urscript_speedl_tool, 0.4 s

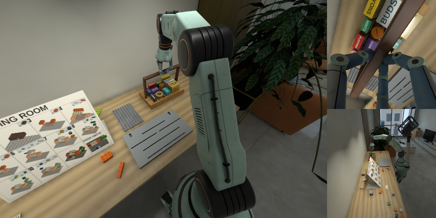R -3 387 645, -5 100 8, 57 10 -81, 14, tips 0 -24 146, 8 8 142, -6 8 142. Base. Head -36 49. Camera 1529, 0 75 66, 100 0 0

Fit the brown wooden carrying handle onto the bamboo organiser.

speedl(in_tool([-0.001, 0.027, 0.027, 0.21, 0.01, 0.00]), a=5)
rq_move(255)
set_thumb([0.000, 0.000, 0.000])
set_index([0.000, 0.000, 0.000])
set_middle([0.000, 0.000, 0.000])
set_base([0.000, 0.000, 0.000])
set_head([0.00, 0.00])
